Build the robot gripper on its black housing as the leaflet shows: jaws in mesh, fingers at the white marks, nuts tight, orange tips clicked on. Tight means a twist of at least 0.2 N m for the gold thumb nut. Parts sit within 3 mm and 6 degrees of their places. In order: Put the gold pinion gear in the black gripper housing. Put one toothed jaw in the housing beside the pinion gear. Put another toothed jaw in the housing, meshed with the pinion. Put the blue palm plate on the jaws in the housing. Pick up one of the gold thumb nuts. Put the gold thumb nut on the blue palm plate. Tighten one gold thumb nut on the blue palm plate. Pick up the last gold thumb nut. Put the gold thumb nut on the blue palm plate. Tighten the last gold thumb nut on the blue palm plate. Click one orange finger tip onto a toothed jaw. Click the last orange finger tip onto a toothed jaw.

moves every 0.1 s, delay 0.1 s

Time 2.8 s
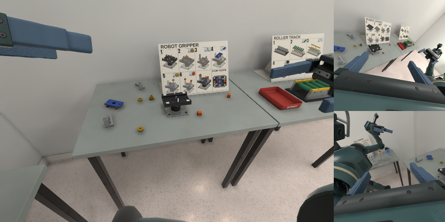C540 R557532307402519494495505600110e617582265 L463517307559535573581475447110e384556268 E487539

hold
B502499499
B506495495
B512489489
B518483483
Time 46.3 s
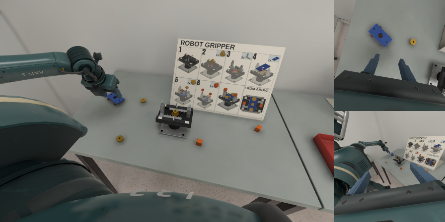C545 R596531243427519566568505573110e608581171 L443596369506591542599501485054e385534298 E533545

L486510510501481500504
L489510511501481500500
L490510512500481500500
L493511513500481500500
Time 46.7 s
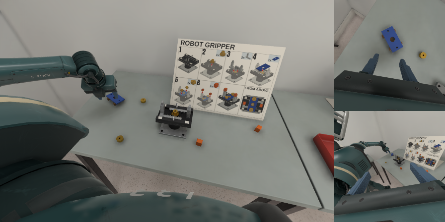C545 R596531243427519566568505573110e608580171 L437600373494590542599500513058e387535302 E533545

L495510515501481500504
L498510516500481500500
L500510517500481500500
L502511518501481500500
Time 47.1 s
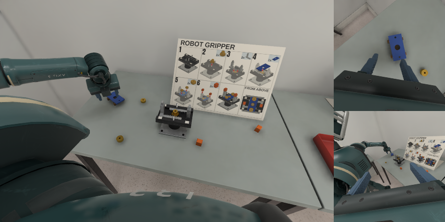C545 R596531243427519566568505573110e608581171 L434605380481591538590500544062e391539309 E533545

L503510518501481500504
L503509517500483500500
L503507514500486500500
L502505510500490500500
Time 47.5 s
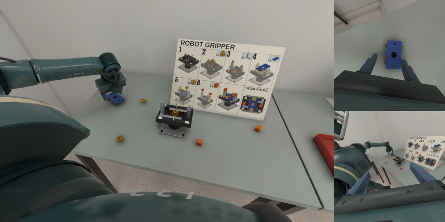C545 R596531243428519566568505573110e608580171 L434609387472591532575500566066e399544318 E533545

L501503506501494500500
L501502503501497501500
hold
L500500500500500500500
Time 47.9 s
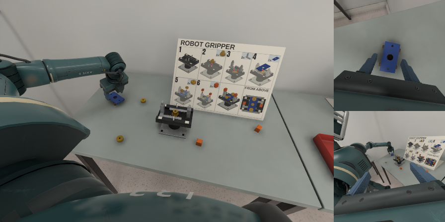C545 R596531243427519566568505573110e608580171 L435611390469590529567499574066e403546322 E533545

hold
hold
hold
L499508503499500500497
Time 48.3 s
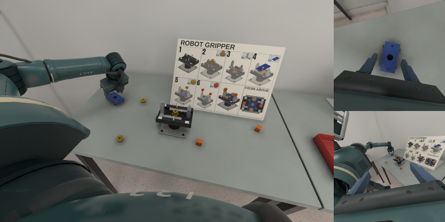C545 R596531243427519566568505573110e608580171 L435611390468590529567500574066e403546322 E533545

L498516504499500500494
L498517504
L498512503
L499507501
